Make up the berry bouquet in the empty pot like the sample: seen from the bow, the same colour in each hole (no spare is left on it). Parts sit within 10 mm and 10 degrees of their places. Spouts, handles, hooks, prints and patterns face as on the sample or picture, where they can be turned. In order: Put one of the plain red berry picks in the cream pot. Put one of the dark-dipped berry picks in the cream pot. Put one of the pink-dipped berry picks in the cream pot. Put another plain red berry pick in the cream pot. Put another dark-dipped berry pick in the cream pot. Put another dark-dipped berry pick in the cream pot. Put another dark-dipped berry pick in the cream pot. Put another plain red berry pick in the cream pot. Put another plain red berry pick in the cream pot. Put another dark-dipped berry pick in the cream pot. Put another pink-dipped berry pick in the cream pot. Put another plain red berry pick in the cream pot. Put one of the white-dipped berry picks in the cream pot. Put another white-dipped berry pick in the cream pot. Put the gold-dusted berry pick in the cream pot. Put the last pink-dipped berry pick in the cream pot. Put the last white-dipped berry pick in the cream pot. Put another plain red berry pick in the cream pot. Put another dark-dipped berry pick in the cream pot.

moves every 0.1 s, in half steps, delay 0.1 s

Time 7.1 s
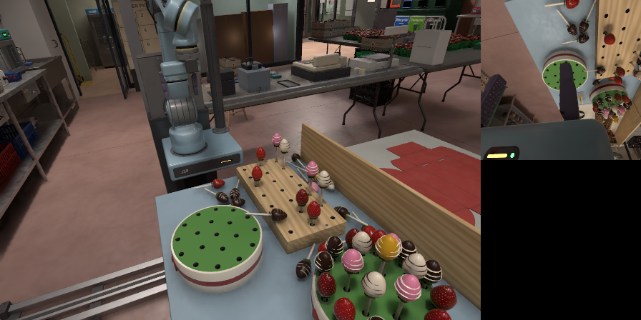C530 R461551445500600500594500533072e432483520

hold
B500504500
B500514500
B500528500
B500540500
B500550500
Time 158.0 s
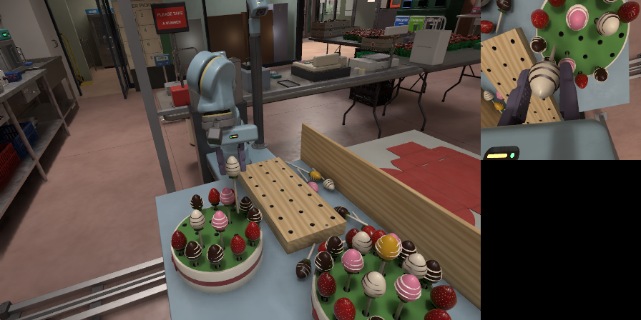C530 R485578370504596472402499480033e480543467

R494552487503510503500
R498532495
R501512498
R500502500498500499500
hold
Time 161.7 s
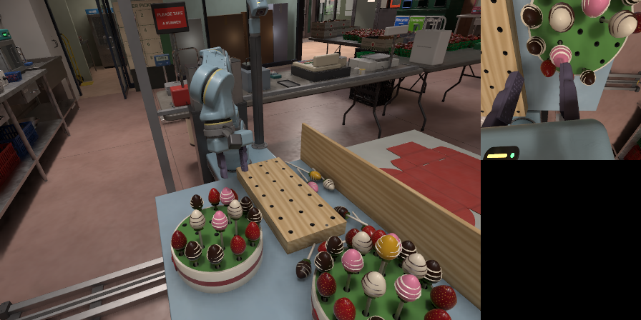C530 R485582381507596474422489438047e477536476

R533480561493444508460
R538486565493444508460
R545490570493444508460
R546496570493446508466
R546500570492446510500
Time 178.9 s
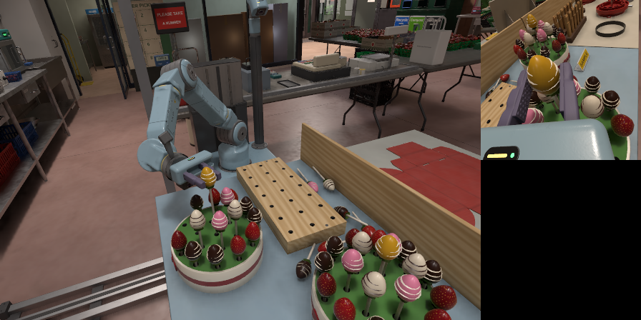C530 R474578366570501428428501430033e445543477

R500512500
R500512500
R500512500
R500510500
R500510500
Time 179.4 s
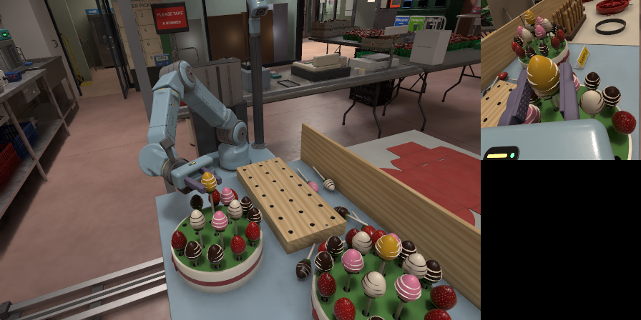C530 R474581366570501428428501430033e444544476

R500512500
R500512500
R500510500
R500510500
R500510500
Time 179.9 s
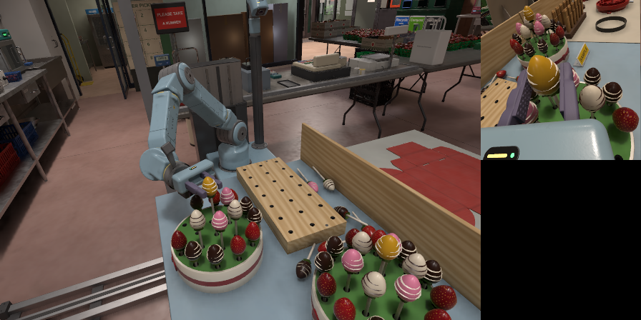C530 R474584366570501428428501430033e443545475

R500512500
R500512500
R500512500
R500510500
R500510500
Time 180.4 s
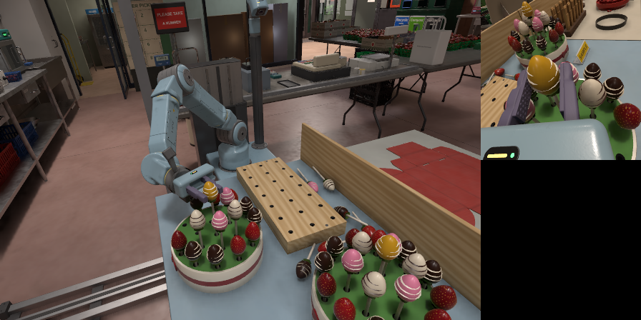C530 R474588366570501428428501430033e442546474

R500510500
R500508500
hold
hold
R500500500500500500513
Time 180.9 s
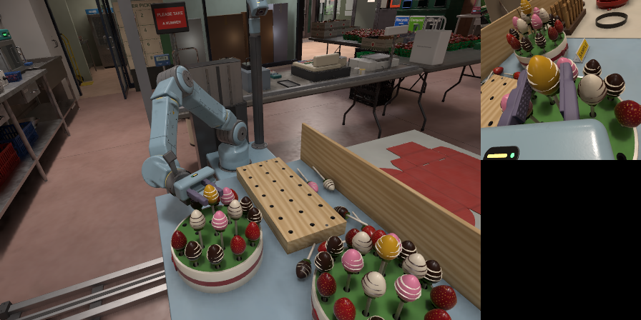C530 R474589366570501428428501430033e442547474

hold
hold
hold
hold
hold
R488490504
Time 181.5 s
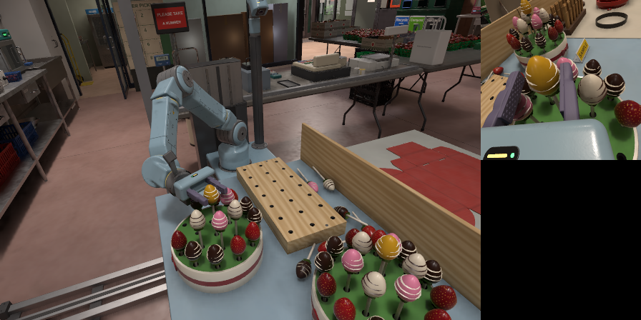C530 R474589366570501428428501430046e442547474

R478478509
R475466523499498502500
R483458534497492503500
R498452546493476508500
R514454554488460515500
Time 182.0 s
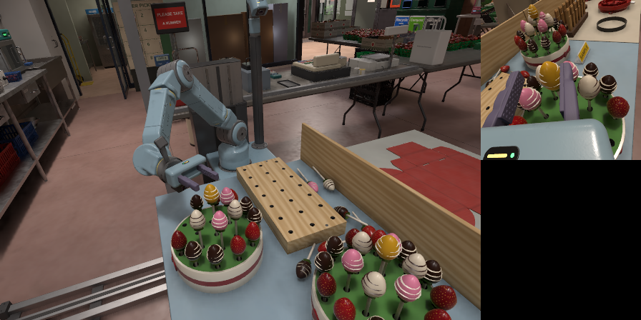C530 R470581372573501432432498427046e442543479

R533462561486454516500
R552468568481450516500
R572478569479450516500
R588490569480454514464e509494505
R601502567482458515500e515494501
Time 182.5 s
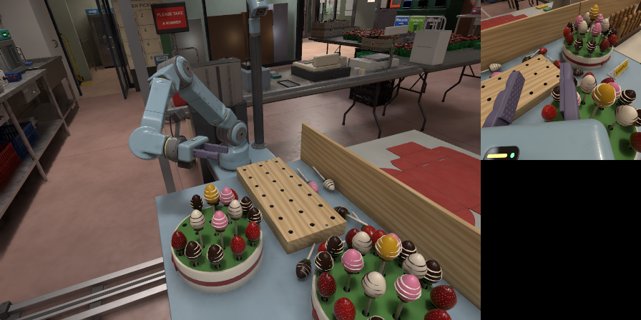C530 R483572390595506468470477407046e441541482

R607512563484458515500
R607518557486460516500
R608522555488462515500
R603526551488462515500
R602532548489460517500
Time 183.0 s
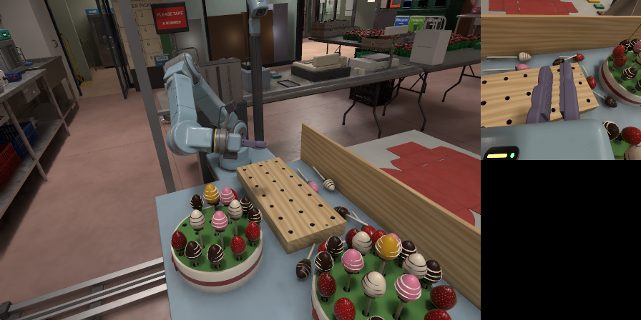C530 R512576406598517504510462408010e448539481

R599536545490458520500
R597536544490458520500
R590540540492456521500
R584544538494454521500
R577546535494454521500
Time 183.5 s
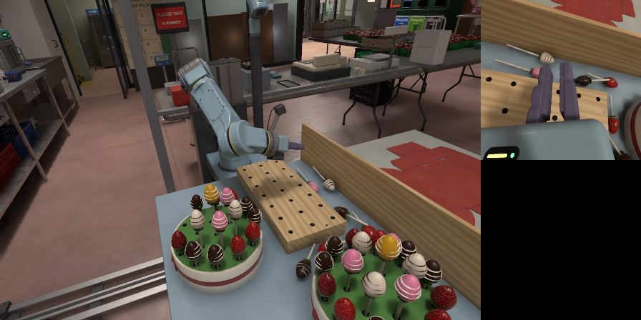C530 R538587418584536539552461424010e461543470

R569548532494454521500
R560550529494452521500
R554554526494450523500
R545556523494450523500
R537558520492452521500
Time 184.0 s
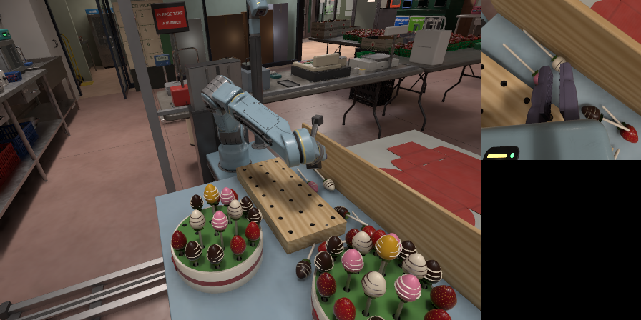C530 R556601426549554569587472459010e480555456

R529558515493456519500
R520556514494462517500
R514550509496474511500
R509536505496486505500
R504520501497494501500
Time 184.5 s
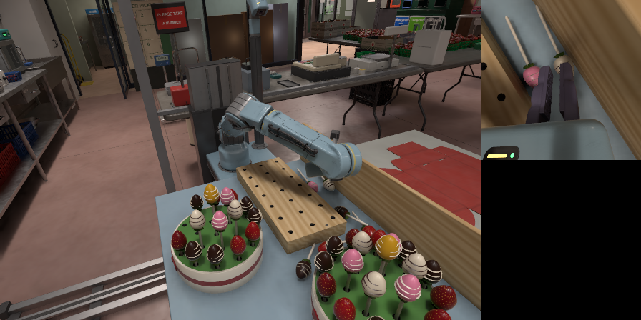C530 R562615430516562577598484492010e498567449

hold
R497500501500500500500
hold
R500500500
R502504501
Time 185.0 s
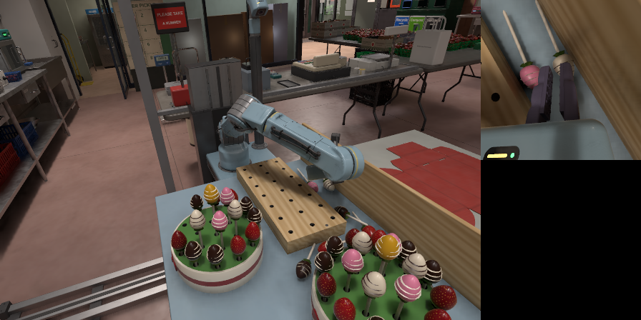C530 R563617430514563577599484494010e499569448

R502508501
R502510501
R501512503
R501512503
R501510503
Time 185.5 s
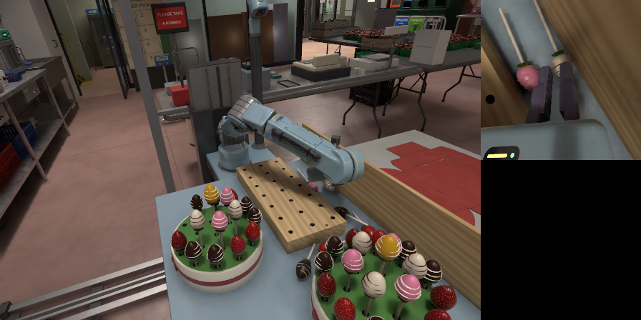C530 R563620430514563577599484494010e500569448

R501512503
R501512503
R501510503
R501510503
R502510505
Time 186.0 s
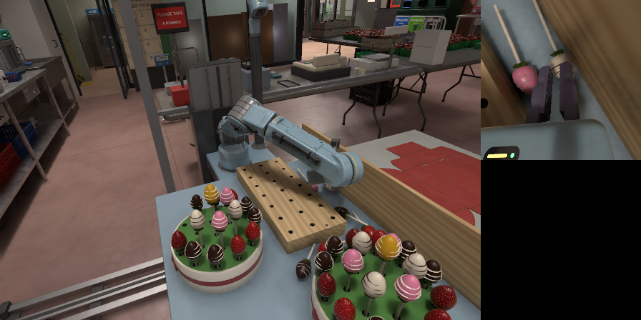C530 R563622431515563577599484494010e500570447

R502510507
R502508507
R502506507e494502498
R501504509
R501504509
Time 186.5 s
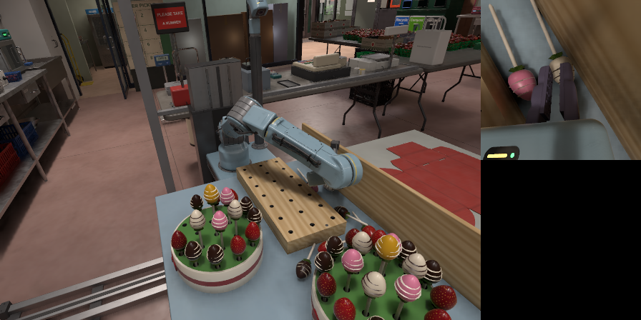C530 R564625433515563577599484494010e499570447

R502502511
R502502511
R503502510
R502504505
R501508503
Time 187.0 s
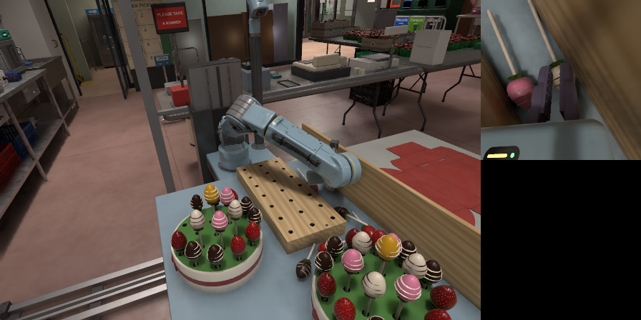C530 R565626436515563577599484494010e498569448

R500510500
R500508500
hold
hold
hold
R498502489497500501500
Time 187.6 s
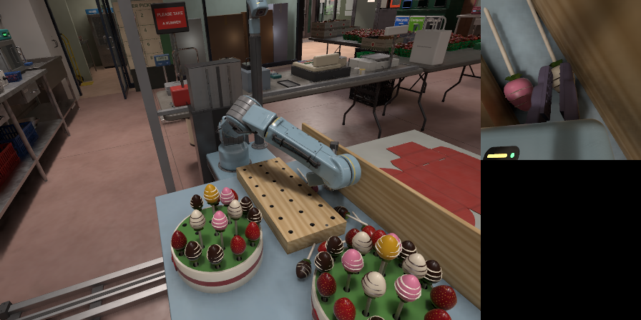C530 R565627436515563577599484494010e498569448

R496502475495500502500
R495502468493500502500
R494504466494500500500
R494502466494500500500
R495500466493500502500
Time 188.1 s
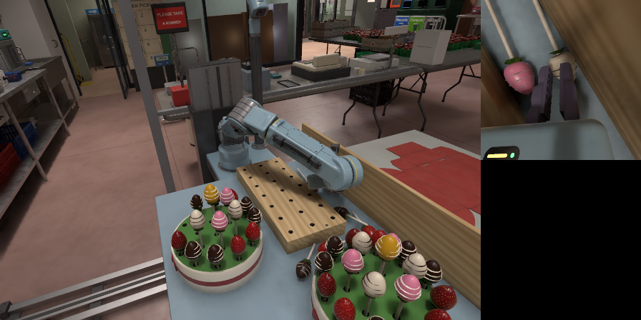C530 R564627430514566574599485495010e500571447

R495500468493500502500
R495502468496500500500
R496500471496500500500
R497500473495500502500
R497500484496500500500
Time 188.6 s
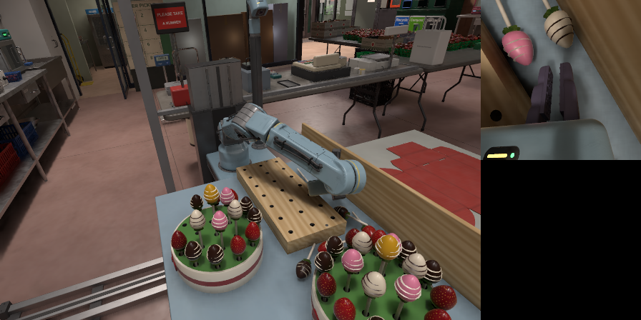C530 R562627421513570570599485496010e503575445

R500500496
hold
hold
hold
R500486496
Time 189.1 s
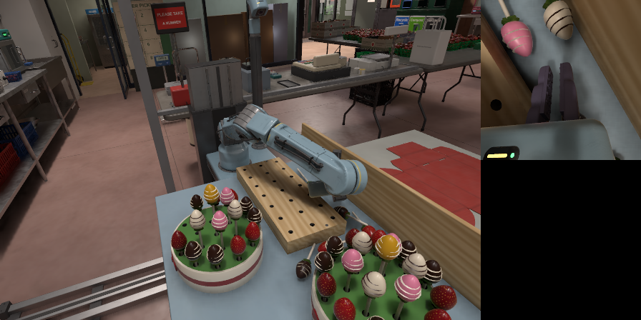C530 R562627419513571569599486496010e503576445

R499474491
R498474493500508506500
R500482496501516513500
R499484497501528520500
R497488497502536524500
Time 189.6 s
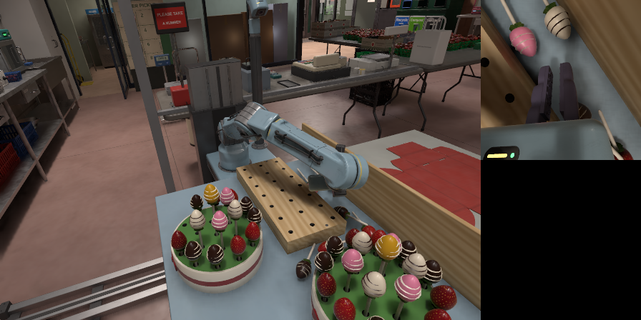C530 R561622417514572568599493487010e504574446

R492488497500542528500e483472511
R494488498502546530500
R494486500502548529500
R492488499502550529500
R489488500504550529500
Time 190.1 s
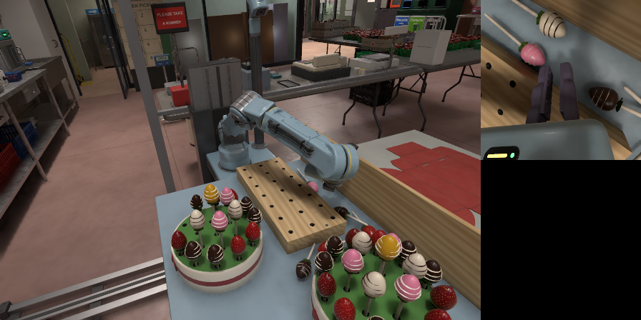C530 R560618417522576562583519447010e501566450

R489490502504548529500
R490490505504548529500
R488490504502548529490
R488492504502550529500
R487490506503550527500
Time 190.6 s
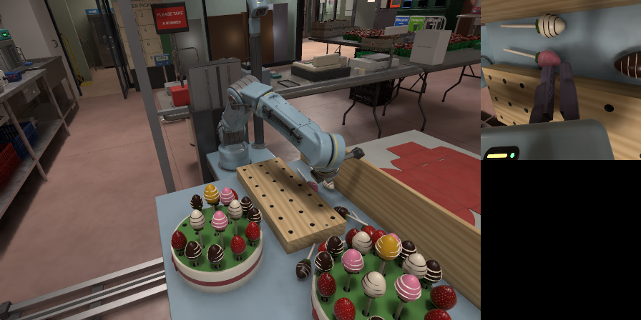C530 R557616417527581552542539418003e500556457

R486490508505548527500
R486492510504548529500e499470532
R488494510502548529500
R486496510502550529500
R485496512502550529500
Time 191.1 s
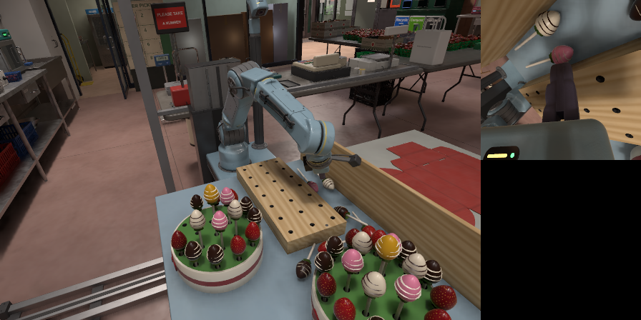C530 R553613420527587542489546412000e500547466

R486498514500548528500
R486502514498548529500
R488504515498548529500
R488506515498550527500
R490510515497550526500
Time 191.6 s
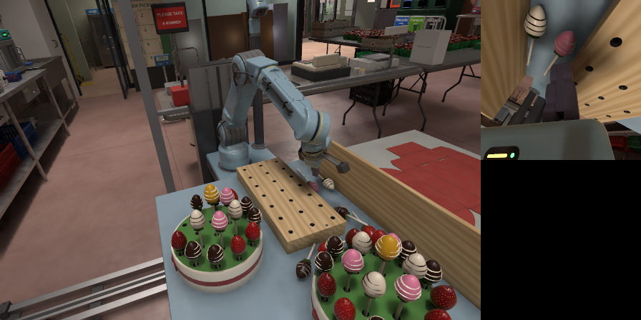C530 R550614424519593531439536429000e504539477

R490512515497550525500
R493512514496550522500
R493512512497546520500
R496510511498540516500
R497510509500530511500
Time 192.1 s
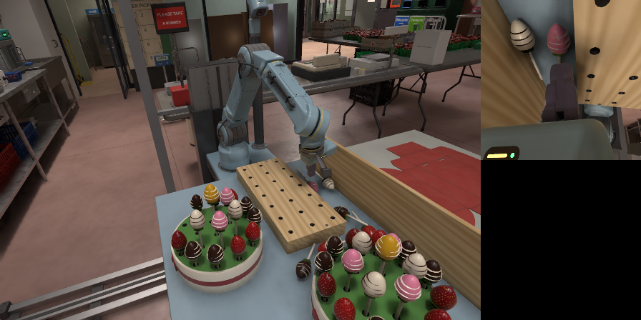C530 R547617428510597521408517465000e509535485

R498510510500520506500
hold
R499502502499502502500
hold
hold
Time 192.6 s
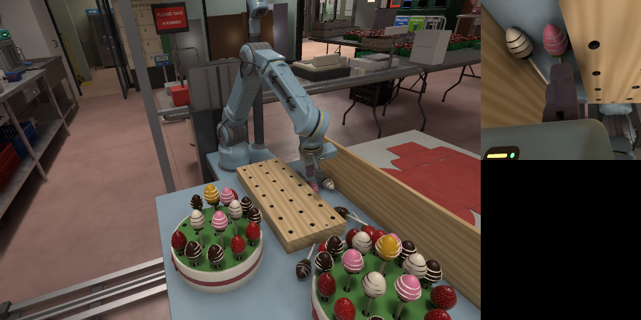C530 R547619429508598520404513477000e510534487

R500500500500500500514
hold
hold
hold
R499502502
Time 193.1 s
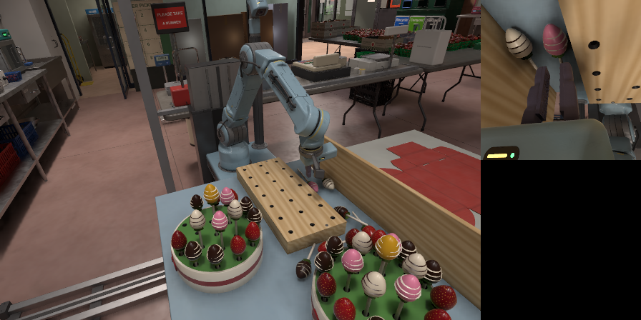C530 R547619429508598520404513477014e510534487

R498510510500498500500
R499518521500496500500
R497530531500496500500
R495538537500496500500
R497544531500496500500
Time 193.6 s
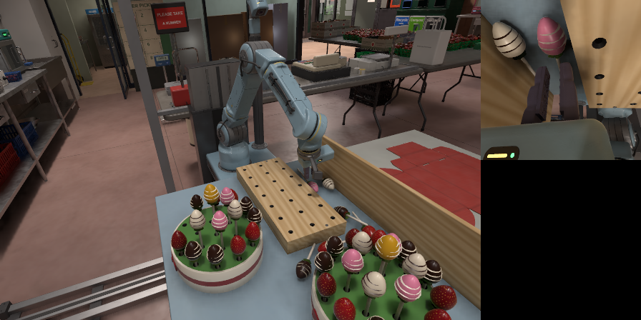C530 R546624435508598520404513475014e510534489

R500544523500496500500
R503538514
R504526508e516506497
R505516504e517504500
R506508502e512504502
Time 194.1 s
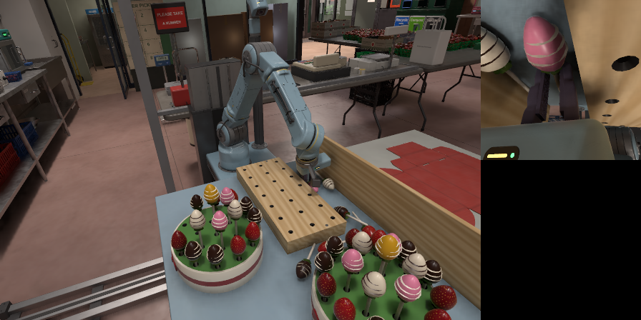C530 R547634439507598520405513472014e513534489

R504502501e508502503
R502500501
hold
hold
R500500500500500500493
hold
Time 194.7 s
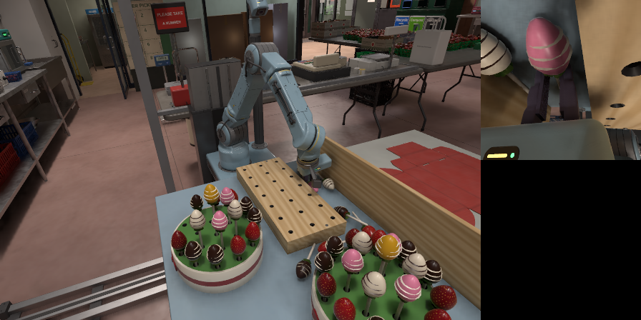C530 R547634440507598520405513472014e515535489

hold
hold
hold
hold
R500482500
R498460499497498497500
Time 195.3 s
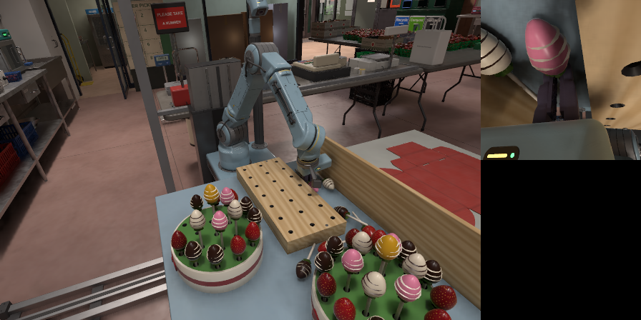C530 R547634440507598520405513472005e515535489

R493436495490494488500
R486418491483488477500
R478408485479484471500
R470404478476482468500
R460402470474482467500
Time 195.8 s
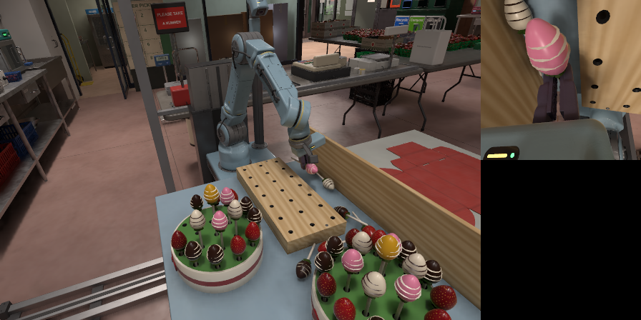C530 R544613437524597508412525461005e504527499

R453406466472482466500
R448412462472482466500
R441416459473484469500
R435422450474484471500
R430428446474486471500
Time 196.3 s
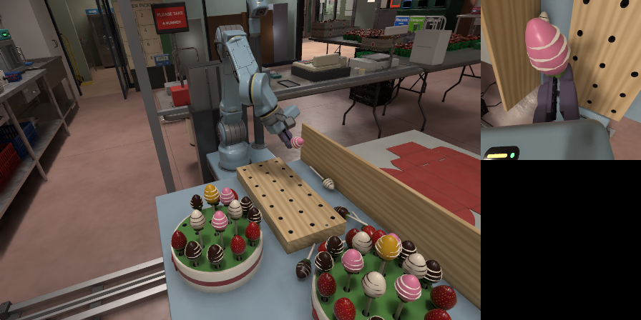C530 R529588427552585490429537439005e489521509

R426438445474488471500
R420444440474488473500
R417456437475488476500
R414466434475490476500
R412478431474494478500
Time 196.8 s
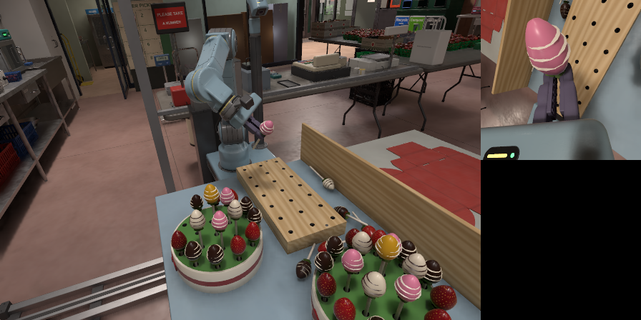C530 R507573411573565479447536423005e482523503

R409488428473494480500
R414500428475494482500
R413514425474496484500e442544427
R418528427471498485500
R422538429469498484500
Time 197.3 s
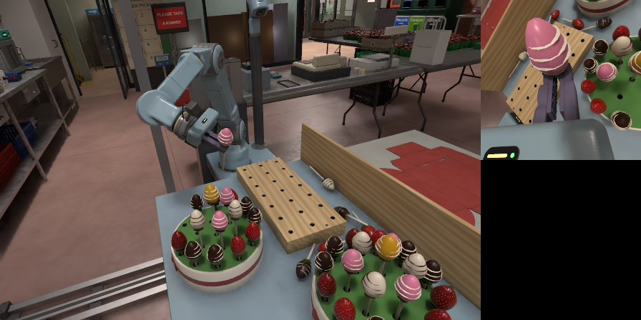C530 R483572391584544470456524413005e470532484

R435550433468496484500
R443560436466496483500
R456562447469496484500
R468558458477496487500
R482548474486498491500
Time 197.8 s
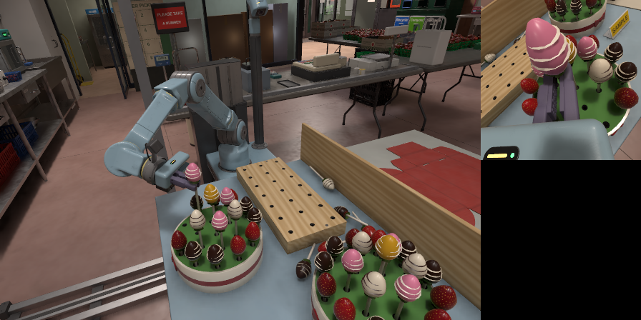C530 R467587375591521463462503408005e453549466

R490540486
R498518495498500499500
R499506497
hold
hold
R499502502
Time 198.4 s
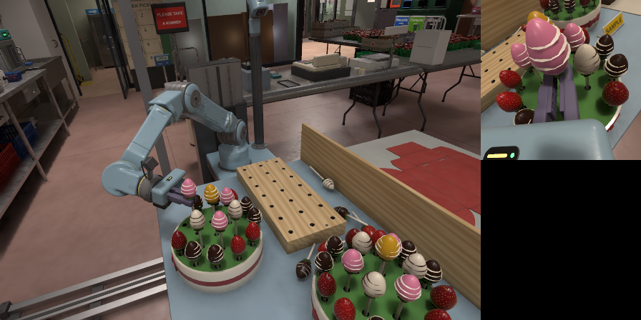C530 R465594372591517463463500407005e449556461

R499506502501500503500
R499508502
R499510502501500503500
R500512500
R500512500
